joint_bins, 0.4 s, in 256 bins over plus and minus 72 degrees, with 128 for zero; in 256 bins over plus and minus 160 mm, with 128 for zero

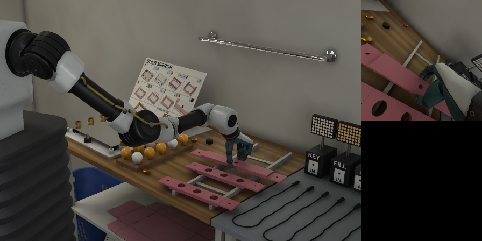R joints 30 31 56 29 -53 -3, 552 -529 51, 0 1 -100, 97 -26 0, 43, tips 15 17 124, 24 76 125, 6 76 125, -10 42 56, -22 42 51. Torso joints 399. Base. Camera -979 -1034 779, 85 40 -34, 42 -91 -1

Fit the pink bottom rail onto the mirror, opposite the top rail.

115 118 162 89 103 184 77 128 128 128 128 128 128 128 128 128 128 128 128 128 128 128 128 128 128 128
